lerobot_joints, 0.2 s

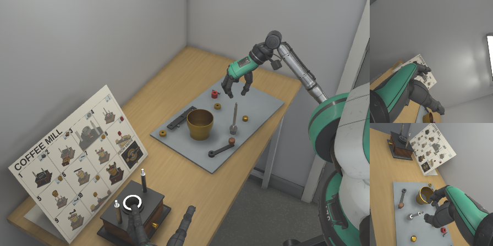R joints -20 43 71 111 78 -98 -31, 279 -566 207, 1 0 -100, 99 17 1, 29, tips 15 25 125, 24 69 126, 6 69 126, -10 40 66, -22 39 60. L joints 27 23 -5 121 79 -51 71, 498 56 396, -4 -98 17, -99 6 12, 96, tips 15 12 123, 21 -106 124, 4 -106 125, -13 -107 122, -28 -104 102. Torso joints 249. Base. Camera 448 534 1096, 1 -73 -69, -100 -1 0
{"right_j1.pos": -20.5, "right_j2.pos": 42.5, "right_j3.pos": 71.2, "right_j4.pos": 111.3, "right_j5.pos": 77.7, "right_j6.pos": -98.1, "right_j7.pos": -31.1, "right_grip.pos": 30, "right_thumb_x.pos": 15.1, "right_thumb_y.pos": 24.9, "right_thumb_z.pos": 124.5, "right_index_x.pos": 23.6, "right_index_y.pos": 68.7, "right_index_z.pos": 125.5, "right_middle_x.pos": 6.2, "right_middle_y.pos": 69.1, "right_middle_z.pos": 125.8, "right_ring_x.pos": -9.7, "right_ring_y.pos": 40.3, "right_ring_z.pos": 66.4, "right_little_x.pos": -21.6, "right_little_y.pos": 38.7, "right_little_z.pos": 59.9, "left_j1.pos": 27.1, "left_j2.pos": 22.7, "left_j3.pos": -5.1, "left_j4.pos": 120.7, "left_j5.pos": 79.1, "left_j6.pos": -50.6, "left_j7.pos": 71.3, "left_grip.pos": 100, "left_thumb_x.pos": 15.1, "left_thumb_y.pos": 12.0, "left_thumb_z.pos": 123.1, "left_index_x.pos": 21.1, "left_index_y.pos": -105.6, "left_index_z.pos": 124.2, "left_middle_x.pos": 4.0, "left_middle_y.pos": -106.2, "left_middle_z.pos": 125.3, "left_ring_x.pos": -12.6, "left_ring_y.pos": -106.9, "left_ring_z.pos": 121.5, "left_little_x.pos": -28.1, "left_little_y.pos": -104.4, "left_little_z.pos": 102.2, "t1.pos": 248.9, "forward.pos": 0.0, "left.pos": 0.0, "turn_left.pos": 0.0}

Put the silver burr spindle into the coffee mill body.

{"right_j1.pos": -20.8, "right_j2.pos": 42.3, "right_j3.pos": 70.9, "right_j4.pos": 110.8, "right_j5.pos": 77.7, "right_j6.pos": -98.0, "right_j7.pos": -31.4, "right_grip.pos": 30, "right_thumb_x.pos": 15.2, "right_thumb_y.pos": 24.7, "right_thumb_z.pos": 124.6, "right_index_x.pos": 23.6, "right_index_y.pos": 68.3, "right_index_z.pos": 125.6, "right_middle_x.pos": 6.2, "right_middle_y.pos": 68.8, "right_middle_z.pos": 126.0, "right_ring_x.pos": -9.7, "right_ring_y.pos": 40.4, "right_ring_z.pos": 66.7, "right_little_x.pos": -21.4, "right_little_y.pos": 38.8, "right_little_z.pos": 60.0, "left_j1.pos": 27.2, "left_j2.pos": 22.7, "left_j3.pos": -5.1, "left_j4.pos": 120.7, "left_j5.pos": 79.1, "left_j6.pos": -50.6, "left_j7.pos": 71.4, "left_grip.pos": 100, "left_thumb_x.pos": 15.0, "left_thumb_y.pos": 12.0, "left_thumb_z.pos": 123.1, "left_index_x.pos": 21.1, "left_index_y.pos": -105.6, "left_index_z.pos": 124.2, "left_middle_x.pos": 4.0, "left_middle_y.pos": -106.2, "left_middle_z.pos": 125.3, "left_ring_x.pos": -12.6, "left_ring_y.pos": -106.9, "left_ring_z.pos": 121.5, "left_little_x.pos": -28.1, "left_little_y.pos": -104.4, "left_little_z.pos": 102.2, "t1.pos": 248.8, "forward.pos": -0.1, "left.pos": 0.1, "turn_left.pos": 0.0}
